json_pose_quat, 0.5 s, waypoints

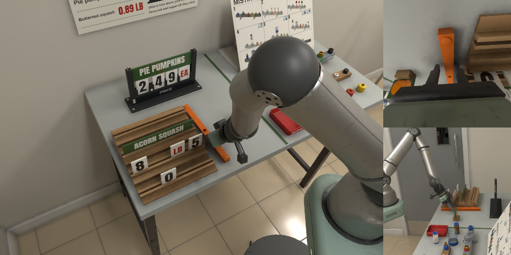R 414 -236 21, 32 -38 -87, 76 65 0, 36. Camera 416 369 807, 8 -63 -77, -98 -17 4
{"arm": {"position": [0.414, -0.236, 0.021], "rotation": [0.232, 0.402, 0.879, -0.108], "gripper": 0.036}}

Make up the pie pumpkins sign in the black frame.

{"arm": {"position": [0.414, -0.236, 0.018], "rotation": [0.233, 0.402, 0.879, -0.108], "gripper": 0.000}}
